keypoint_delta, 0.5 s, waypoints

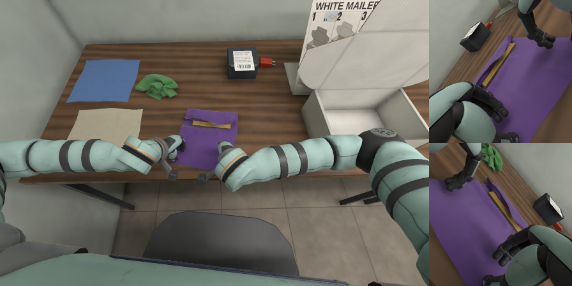R 22 541 227, 0 100 0, -6 0 100, 24, tips 13 21 104, 18 58 106, 4 58 105. L -123 540 250, 0 100 0, -38 0 -92, 24, tips 13 -21 104, 17 -57 105, 4 -58 105. Base. Head 6 54. Camera 565, -1 88 47, 100 1 0

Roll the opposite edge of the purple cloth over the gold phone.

R499508494500501503500501494t500500500i500500500m500500500 L500507498499500496502500504t500501500i500500500m500500500 B500500500
